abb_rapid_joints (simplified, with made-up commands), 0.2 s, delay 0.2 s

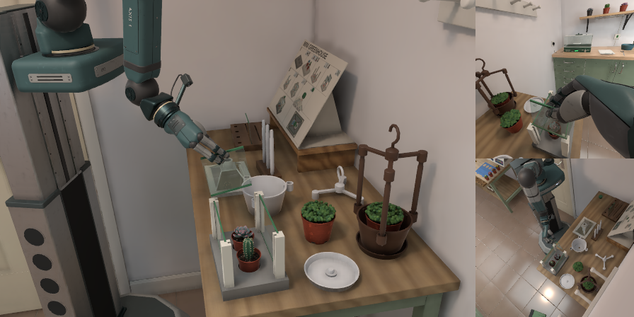R joints 26 52 141 -68 59, 472 -157 250, 66 26 -71, 36 -93 0, 0, tips 15 42 124, 23 55 125, 6 55 125. Torso joints 916. Base. Camera 679 -990 652, -18 88 -43, 98 17 -5
MoveAbsJ [25.7,51.6,140.8,-68.0,59.0], v10, fine, tool0;
g_MoveTo 0.0;
Set_thumb [14.9,41.7,124.4];
Set_index [22.9,55.0,125.3];
Set_middle [6.3,54.8,124.9];
Set_torso [916.5];
Set_base [0.0,0.0,0.0];

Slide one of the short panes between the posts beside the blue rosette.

MoveAbsJ [25.3,55.2,139.4,-71.9,61.0], v80, fine, tool0;
Set_thumb [16.0,54.1,120.0];
Set_index [21.7,48.5,122.9];
Set_middle [5.5,49.2,122.3];
